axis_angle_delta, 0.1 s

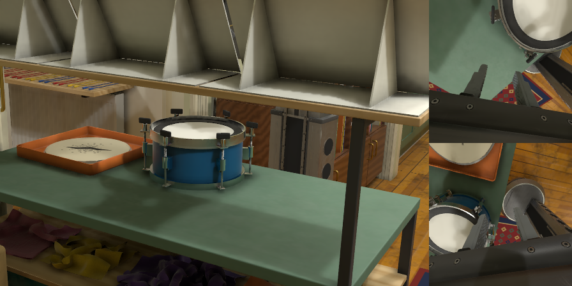R 358 -204 1093, 0 0 -100, -83 -55 0, 46. L 448 195 1092, 0 0 -100, -79 -61 0, 46. Base. Camera 1733 1101 1386, -75 -61 -27, -64 77 3

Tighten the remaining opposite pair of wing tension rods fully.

done
